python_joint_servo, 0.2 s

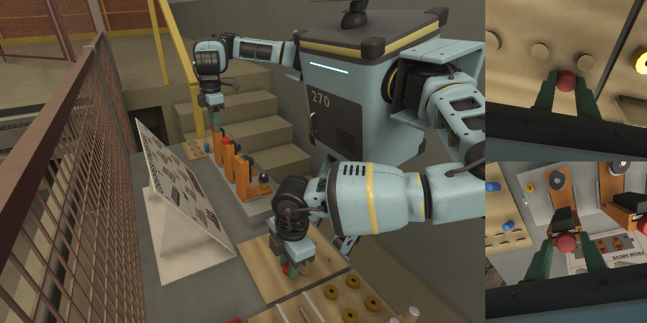R joints 116 38 -96 106 98 -88 67, 454 -164 188, 0 0 -100, 0 100 0, 40. L joints 96 57 -101 103 81 -73 47, 450 325 16, -1 0 -100, 0 100 0, 27. Torso joints 484. Base. Camera 683 643 546, -32 -79 -52, -92 40 -4
right.servo_j([2.017, 0.667, -1.681, 1.847, 1.706, -1.534, 1.167])
right.gripper.move(0.040)
left.servo_j([1.674, 1.003, -1.760, 1.789, 1.410, -1.282, 0.815])
left.gripper.move(0.027)
torso.move(0.484)
base.move(0.000, 0.000, 0.000)

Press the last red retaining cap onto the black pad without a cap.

right.servo_j([2.039, 0.676, -1.662, 1.850, 1.731, -1.562, 1.163])
left.servo_j([1.713, 1.017, -1.732, 1.819, 1.440, -1.336, 0.821])
left.gripper.move(0.000)
